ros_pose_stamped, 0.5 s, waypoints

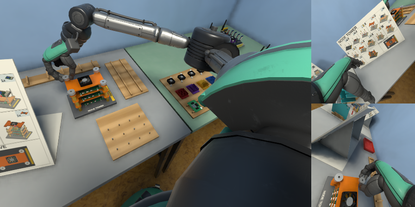R 580 -144 116, 1 1 -100, 60 80 2, 12, tips 13 34 123, 23 61 125, 5 61 124, -10 40 61, -21 40 55. L 383 371 213, 0 0 -100, -88 48 0, 96, tips 15 12 123, 21 -106 124, 4 -106 125, -13 -107 122, -28 -104 102. Base. Head -46 46. Camera 111 -58 484, 39 -50 -78, -71 -70 9
right_pose: {position: {x: 0.5799, y: -0.1438, z: 0.1157}, orientation: {x: 0.315, y: 0.949, z: 0.009, w: 0.004}}
right_gripper: {position: 0.0120}
right_thumb: {thumb_x: 0.0128, thumb_y: 0.0337, thumb_z: 0.1230}
right_index: {index_x: 0.0235, index_y: 0.0606, index_z: 0.1245}
right_middle: {middle_x: 0.0055, middle_y: 0.0607, middle_z: 0.1237}
right_ring: {ring_x: -0.0097, ring_y: 0.0403, ring_z: 0.0613}
right_little: {little_x: -0.0207, little_y: 0.0398, little_z: 0.0555}
left_pose: {position: {x: 0.3827, y: 0.3713, z: 0.2135}, orientation: {x: 0.512, y: -0.859, z: -0.001, w: 0.001}}
left_gripper: {position: 0.0960}
left_thumb: {thumb_x: 0.0151, thumb_y: 0.0120, thumb_z: 0.1231}
left_index: {index_x: 0.0211, index_y: -0.1057, index_z: 0.1242}
left_middle: {middle_x: 0.0040, middle_y: -0.1062, middle_z: 0.1253}
left_ring: {ring_x: -0.0125, ring_y: -0.1069, ring_z: 0.1215}
left_little: {little_x: -0.0281, little_y: -0.1044, little_z: 0.1022}
base: {forward: 0.0000, left: 0.0000, turn_left: 0.000}
head: {pan: -0.799, tilt: 0.804}

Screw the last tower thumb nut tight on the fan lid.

right_pose: {position: {x: 0.5805, y: -0.1384, z: 0.1154}, orientation: {x: 0.623, y: 0.782, z: 0.006, w: 0.006}}
right_gripper: {position: 0.0000}
right_thumb: {thumb_x: 0.0223, thumb_y: 0.0600, thumb_z: 0.1117}
right_index: {index_x: 0.0216, index_y: 0.0495, index_z: 0.1204}
right_middle: {middle_x: 0.0055, middle_y: 0.0493, middle_z: 0.1181}
right_ring: {ring_x: -0.0097, ring_y: 0.0413, ring_z: 0.0570}
right_little: {little_x: -0.0211, little_y: 0.0406, little_z: 0.0522}
left_pose: {position: {x: 0.3832, y: 0.3715, z: 0.2132}, orientation: {x: 0.512, y: -0.859, z: -0.001, w: 0.001}}
base: {forward: 0.0001, left: 0.0000, turn_left: 0.000}
